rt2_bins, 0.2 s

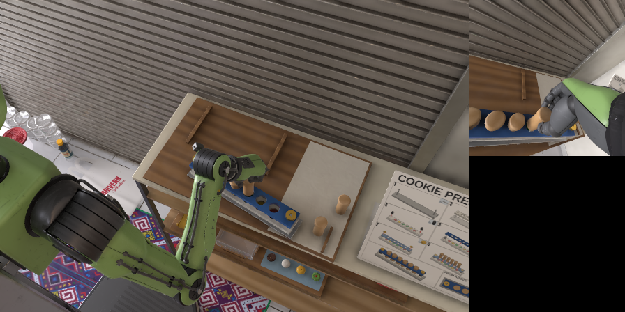R 453 -268 157, 0 0 -100, 87 -49 -1, 28, tips 15 24 125, 24 68 125, 6 67 125, -10 42 56. Base. Camera -34 -568 1210, 43 30 -85, 51 -86 -4

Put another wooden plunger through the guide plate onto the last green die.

0 129 128 125 128 128 128 219 128 128 128 128 128 128 128 128 128 128 128 128 128 128 128
